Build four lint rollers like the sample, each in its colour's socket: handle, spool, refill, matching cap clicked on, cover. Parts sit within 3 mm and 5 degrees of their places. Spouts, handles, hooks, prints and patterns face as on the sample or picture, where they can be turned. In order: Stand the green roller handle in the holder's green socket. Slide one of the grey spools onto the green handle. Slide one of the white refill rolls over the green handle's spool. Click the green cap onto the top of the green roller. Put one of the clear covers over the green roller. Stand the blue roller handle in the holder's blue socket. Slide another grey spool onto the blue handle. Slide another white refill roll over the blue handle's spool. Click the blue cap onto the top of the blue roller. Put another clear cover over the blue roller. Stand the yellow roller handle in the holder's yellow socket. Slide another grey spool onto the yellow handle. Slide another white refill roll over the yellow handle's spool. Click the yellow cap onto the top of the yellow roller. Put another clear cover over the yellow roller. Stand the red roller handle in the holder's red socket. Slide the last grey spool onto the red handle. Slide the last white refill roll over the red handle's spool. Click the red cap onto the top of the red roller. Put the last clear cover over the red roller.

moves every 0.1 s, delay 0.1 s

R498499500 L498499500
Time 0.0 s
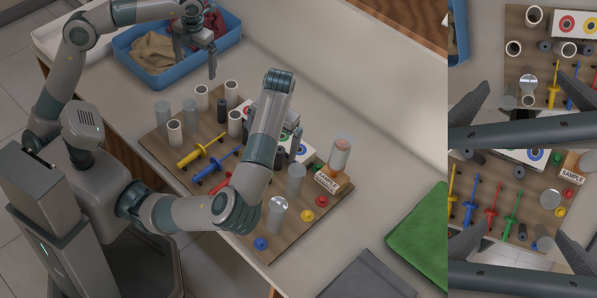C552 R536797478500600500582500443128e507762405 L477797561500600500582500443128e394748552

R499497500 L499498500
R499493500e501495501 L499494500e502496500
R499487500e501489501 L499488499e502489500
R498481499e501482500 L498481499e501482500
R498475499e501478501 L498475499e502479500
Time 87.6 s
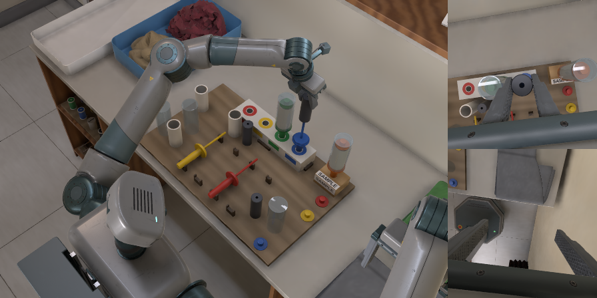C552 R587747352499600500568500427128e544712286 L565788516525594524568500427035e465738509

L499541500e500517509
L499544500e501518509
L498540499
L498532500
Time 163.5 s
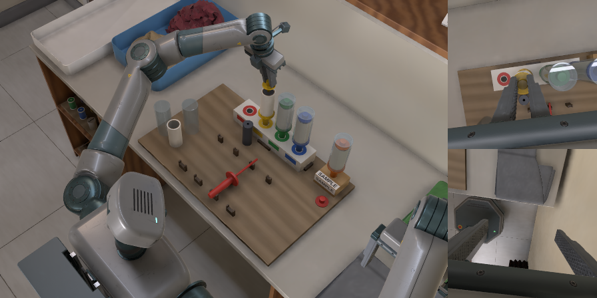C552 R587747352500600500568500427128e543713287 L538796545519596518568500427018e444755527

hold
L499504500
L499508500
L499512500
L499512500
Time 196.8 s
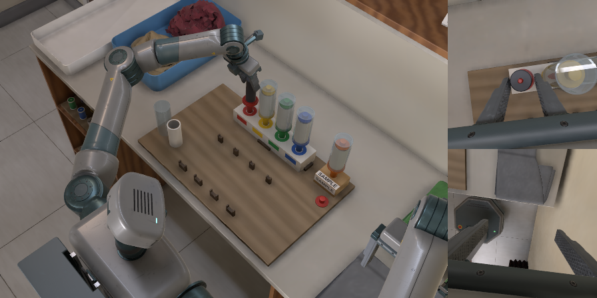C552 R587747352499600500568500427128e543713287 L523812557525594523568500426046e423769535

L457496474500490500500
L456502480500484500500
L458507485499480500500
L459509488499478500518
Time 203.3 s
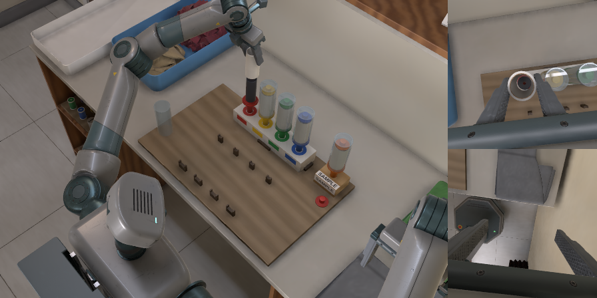C552 R587747352500600500568500427128e543713287 L525784560525594523568499427045e432756530

L498505499
L498507499
L498508498
L499510498
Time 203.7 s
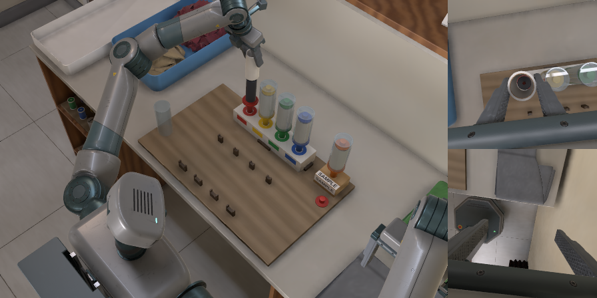C552 R587747352500600500568500427128e543713287 L525786560525594523568499427045e431757530

L499511499
L499512500
L498513500
L498513500
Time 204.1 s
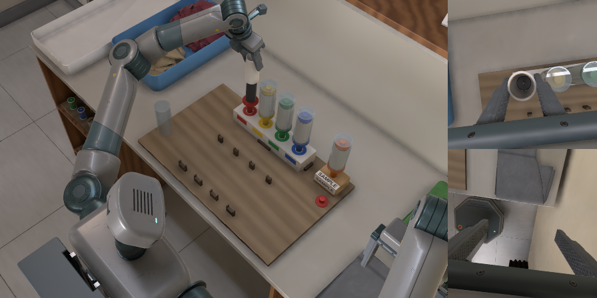C552 R587747352500600500568500427128e543713287 L525790560525594523568499427045e431759531

L498513500
L499510500
hold
hold
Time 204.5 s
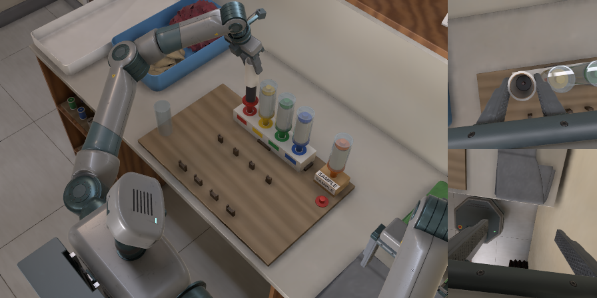C552 R587747352500600500568500427128e543713287 L525794560526594523568499427045e429761532

hold
hold
L499500500500500500508
L499498500
L499494500
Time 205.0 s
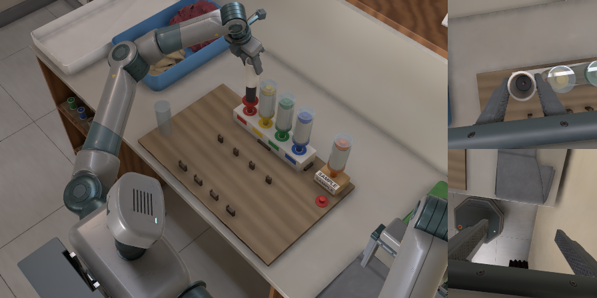C552 R587747352500600500568500427128e543713287 L525794560525594523568499427053e429762532

L500487500
L501478501
L501473501
L501475501
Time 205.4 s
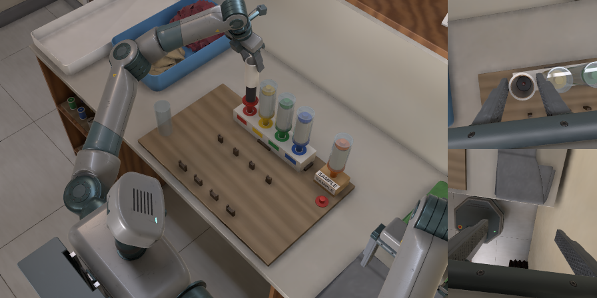C552 R587747352500600500568500427128e543713287 L526789560525594523568499427053e431760531

L501482501
L500490500
hold
hold
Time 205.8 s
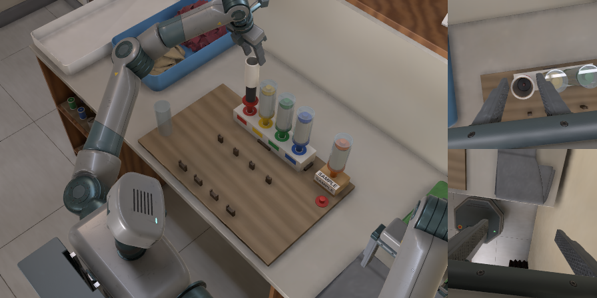C552 R587747352500600500568500427128e543713287 L526783561525594523568499427053e433756530

L499499500500500500484
hold
hold
hold
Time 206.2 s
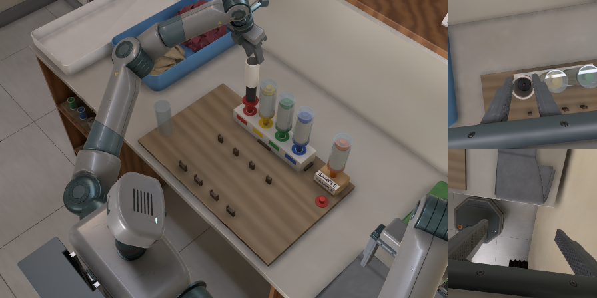C552 R587747352500600500568500427128e543713287 L526783561525594523568499427037e433756530

L498500499
L498506499
L498514500
L499528500
L499540501e491518507
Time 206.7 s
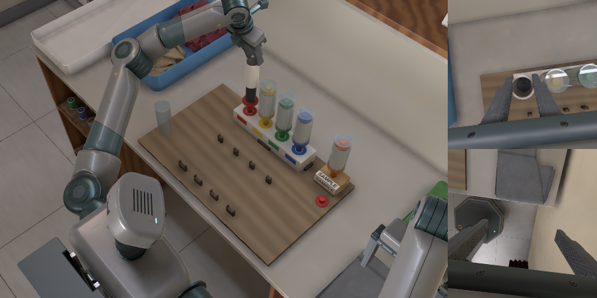C552 R587747352500600500568500427128e543713287 L526786560525594523568499427037e433757530

L499546501e493522508
L499543501e493521507
L498533500
L498523500
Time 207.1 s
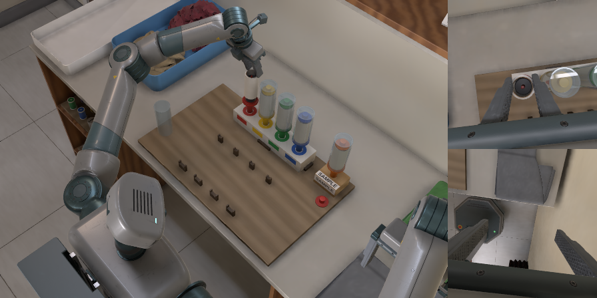C552 R587747352499600500568500427128e544713287 L526800561525594523568499427037e430763533

hold
L498506500
hold
hold
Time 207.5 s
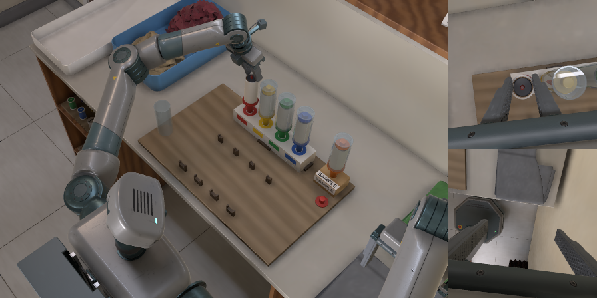C552 R587747352500600500568500427128e543713287 L526804561526594523568499427037e428766534

hold
L499495500
L499486499
L499470495
L499460488
L500462473
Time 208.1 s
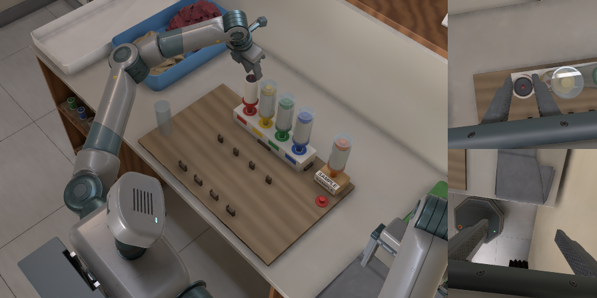C552 R587747353499600500568500427128e543713287 L526800560525594523568499427037e429764533

L501474457500500501500
L502492445
L503506439499500501500
L502517437
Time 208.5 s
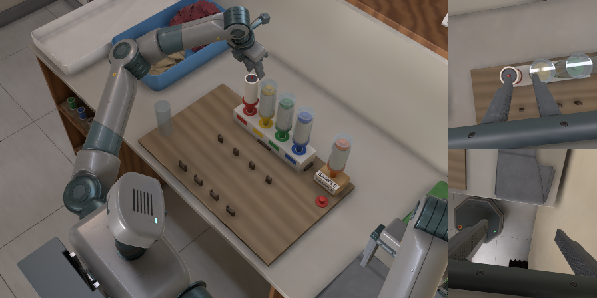C552 R587747352500600500568500427128e543713287 L527790547525594523568500427037e431758531

L502522437498500501500
L504526438e515503497
L507528439498501502500
L510530441
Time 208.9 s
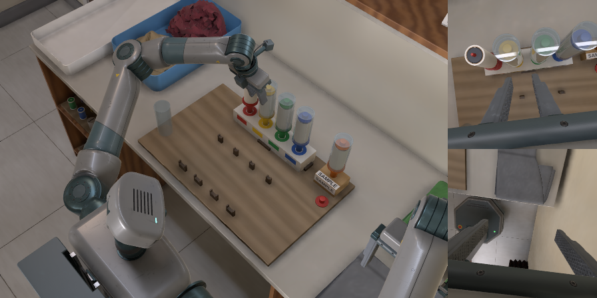C552 R587747352499600500568500427128e543713287 L529797525524595522568500427037e434759531

L515531443
L520533446498500501500
L525533448
L531533452498500501500
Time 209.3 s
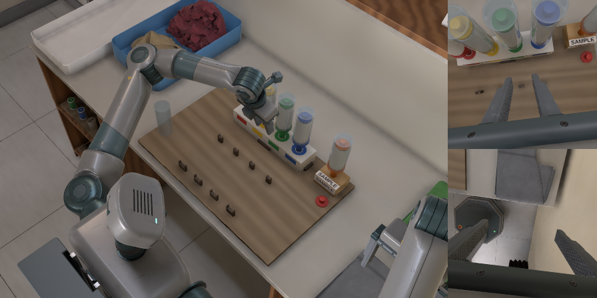C552 R587747352500600500568500427128e543713287 L534808504522595521568500427037e445761528

L536533457499500501500
L542533463499500501500
L546532467
L549532472499500501500
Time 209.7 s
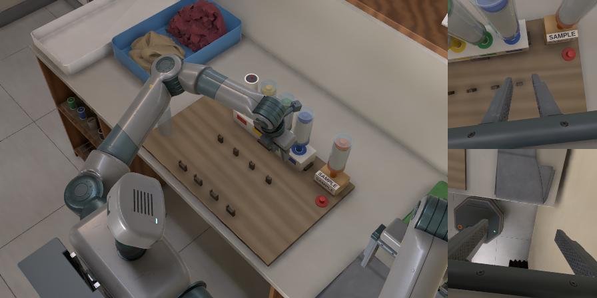C552 R587747352500600500568500427128e543713287 L547821488520596520568501427037e463766521

L550531474
L551531476499501500500
L551530477
L546529480
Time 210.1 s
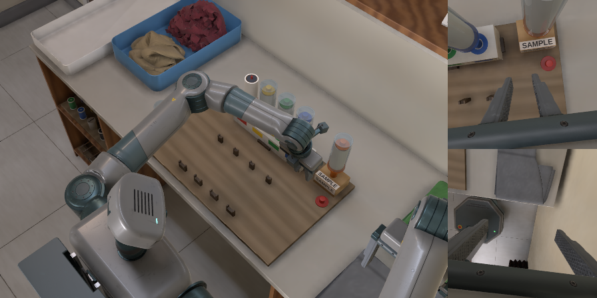C552 R587747352500600500568500427128e543713287 L566833478518597519568501427037e481772510

L538526483500500499500
L525522490
L513517495
L504509499
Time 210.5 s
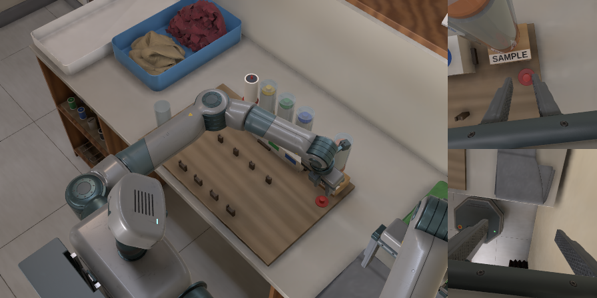C552 R588747352499600500568500427128e543713287 L581843472518597518568501427037e492779499

hold
L499499501
hold
hold
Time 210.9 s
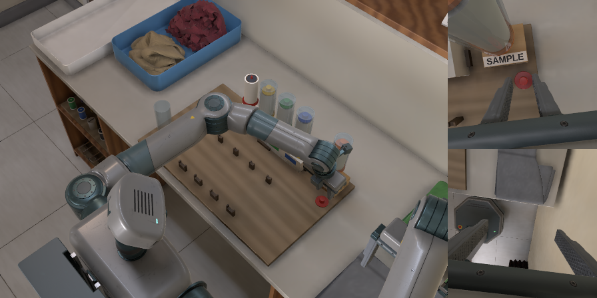C552 R587747352500600500568500427128e543713287 L582846471519597518568501427037e493780498

hold
hold
L498499501
hold
L498499501
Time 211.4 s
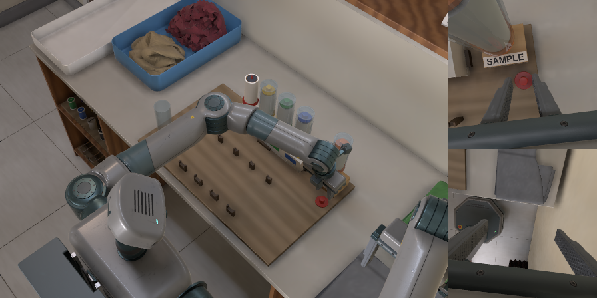C552 R587747352499600500568500427128e543713287 L582846472519596518568500427037e493780498

hold
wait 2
L499506500
L499513499499500500500
L499522499
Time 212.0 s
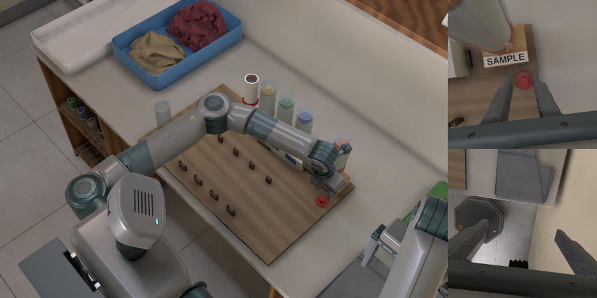C552 R587747352499600500568500427128e543713287 L582847472519596518568500427037e493781498

L499526499
L499523499
L499516500
L499508500
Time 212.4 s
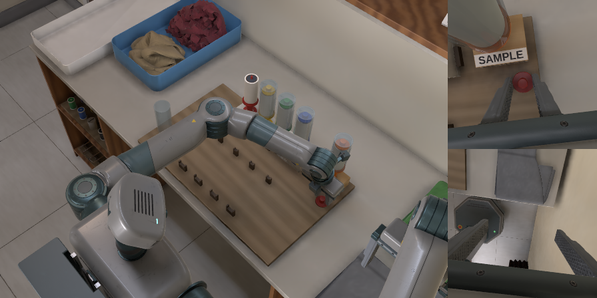C552 R587747352499600500568500427128e543713287 L582855471519597517568500427037e493786498

hold
hold
L498499500500500500463
hold
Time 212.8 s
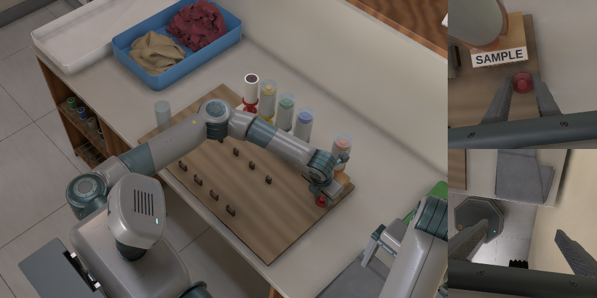C552 R587747352499600500568500427128e543713287 L582857471519597517568500427037e493787498

hold
hold
L499498500
L499492500
L498484500
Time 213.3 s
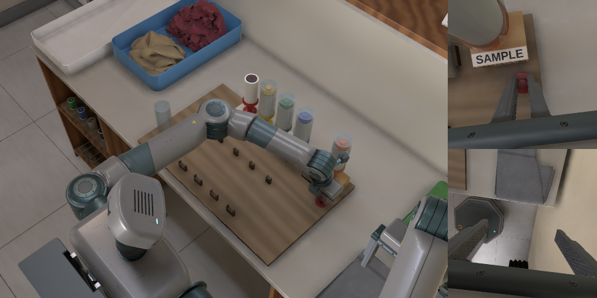C552 R587747352499600500568500427128e543713287 L582857471519597517568500427018e493787499

L494470502
L487459505
L476452510
L465453514
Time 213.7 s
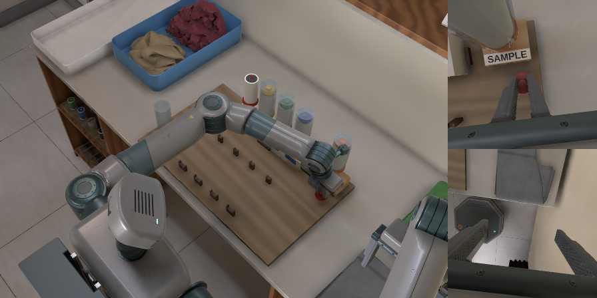C552 R587747352499600500568500427128e543713287 L580846472519597518568500427018e492782500

L456456519
L451461521
L449464521
L448467522
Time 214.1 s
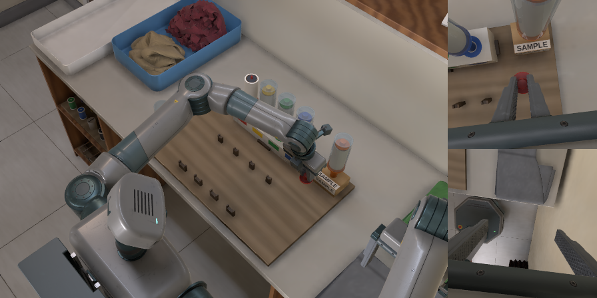C552 R587747352499600500568500427128e543713287 L564831479520596518568499427018e480772510

L449468524
L451467528
L454467532e455482522
L457466537
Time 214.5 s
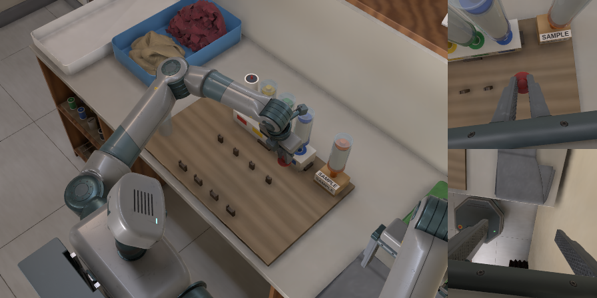C552 R587747352499600500568500427128e543713287 L547819488520596518568500427018e464766520

L462466541
L467467544
L472467548
L477468551
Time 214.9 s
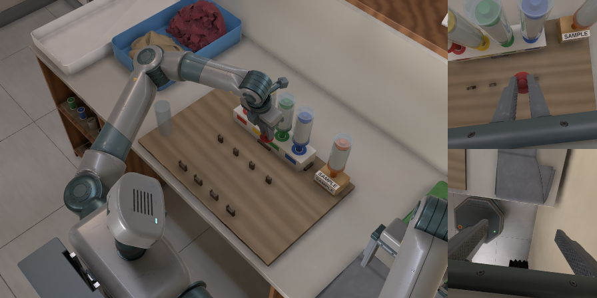C552 R587747352499600500568500427128e543713287 L534807503519597517568500426018e448761527

L482469554
L487470555
L490471557
L493472558
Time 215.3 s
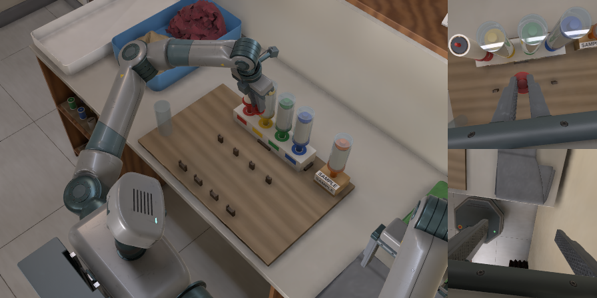C552 R587747352500600500568500427128e543713287 L528796522519597516568500426018e438758530

L494475559
L495478559
L495487559
L495496556
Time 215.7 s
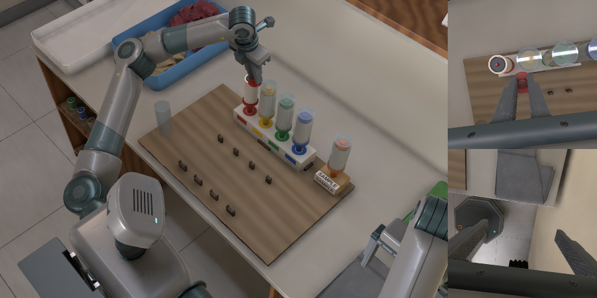C552 R587747352500600500568500427128e543713287 L526788543519597516568499426018e435756529

L496511545
L497522531
L498524517
L499519507
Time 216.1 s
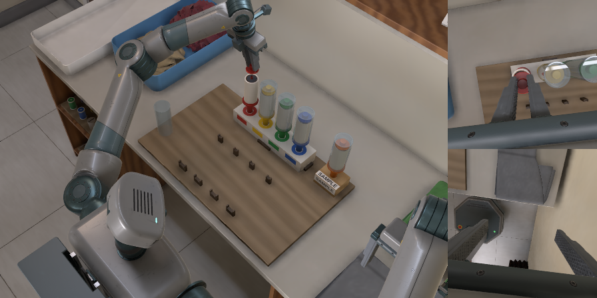C552 R587747352500600500568500427128e543713287 L525792559519597517568500427018e435758530

L499511501
hold
L499500499
hold
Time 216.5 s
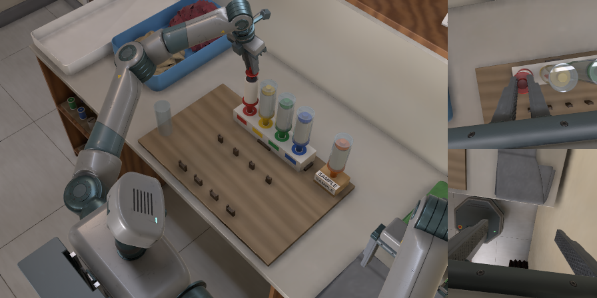C552 R587747352500600500568500427128e543713287 L525796560519597517568500427018e434761531

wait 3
L499499499
hold
hold
L499502499
L499504498
L498507498e498501501
L498509499
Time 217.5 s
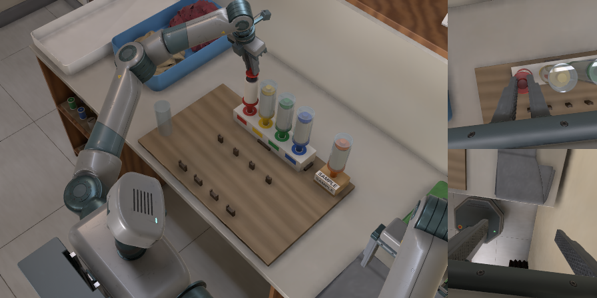C552 R587747352500600500568500427128e543713287 L525797559519597517568500427018e434762531

L499511499
L499513499
L499514499
L499514500
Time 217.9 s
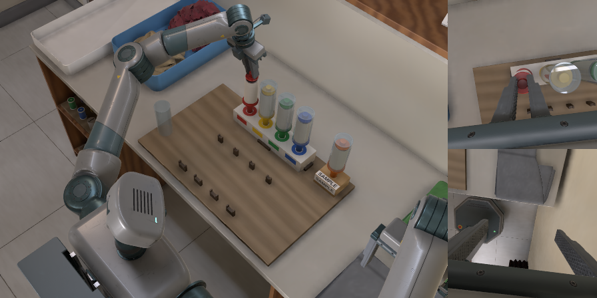C552 R587747352500600500568500427128e543713287 L525801559519597517568500427018e433763532

L499514500
L499517500
L499517501
L499516502
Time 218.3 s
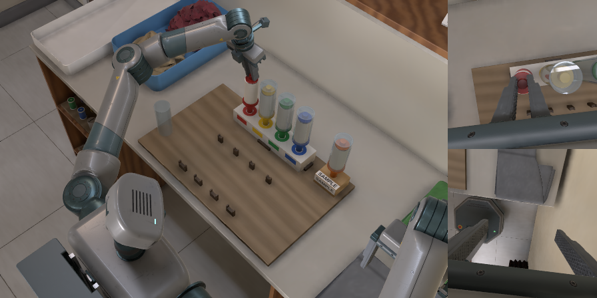C552 R587747352500600500568500427128e544713287 L525802558520596518568500427018e432764533

L498510503
L498502502
L498497502
L498493501
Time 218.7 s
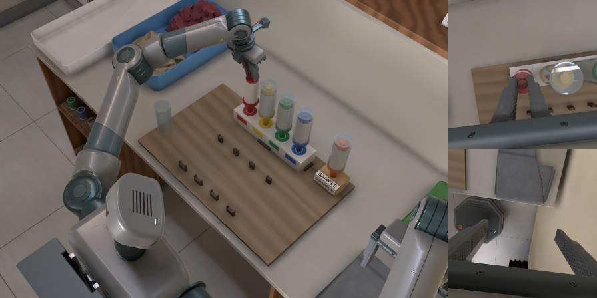C552 R587748352499600500568500427128e544713287 L525803559520596518568500427018e432765533

L498492500
hold
hold
hold
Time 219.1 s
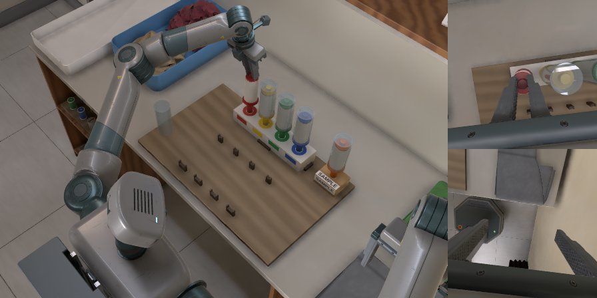C552 R587747352500600500568500427128e543713287 L525801559519597517568499427018e433764532

hold
L499503500
L498506499
L498506499
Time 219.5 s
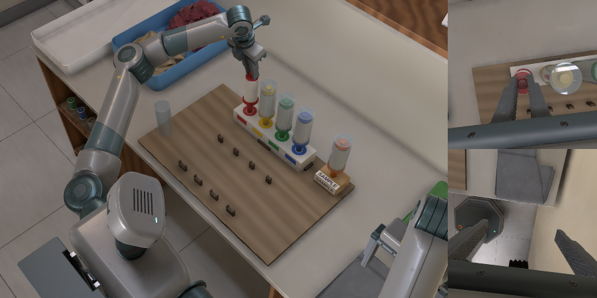C552 R587747352500600500568500427128e543713287 L525801559519597517568500427018e433764532

L498502500500500500514
hold
L499500500
hold
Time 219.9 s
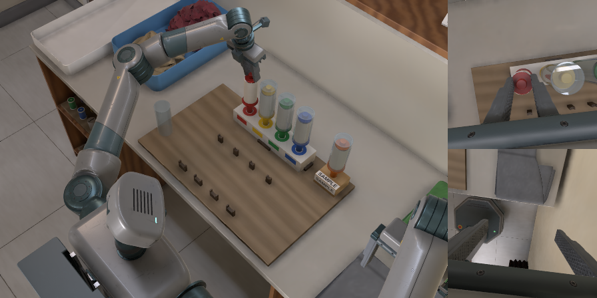C552 R587747352500600500568500427128e543713287 L525803559519597517568500427032e432764533

L498500499
L494498495
L487496490
L476493482
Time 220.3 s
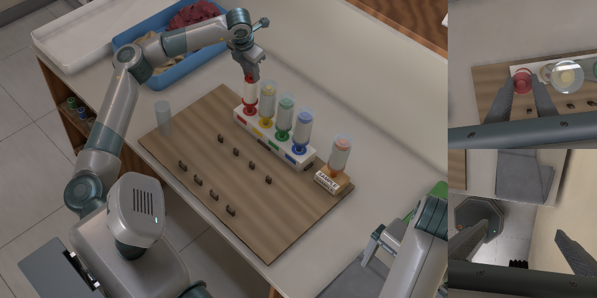C552 R587747352499600500568500427128e543713287 L524803558519597517568500427032e432764533

L465492476
L452497477501500499500
L442504483501500499500
L436511490501500499500
